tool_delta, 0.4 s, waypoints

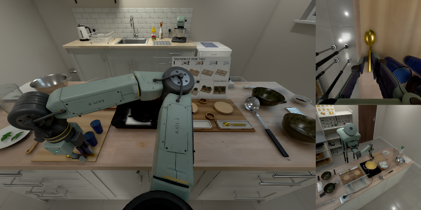R -284 427 215, 0 100 7, 1 -7 100, 19. Base. Head 0 40. Camera 457, 0 64 76, 100 0 0

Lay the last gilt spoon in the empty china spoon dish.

R500500500500500500481 B500500500
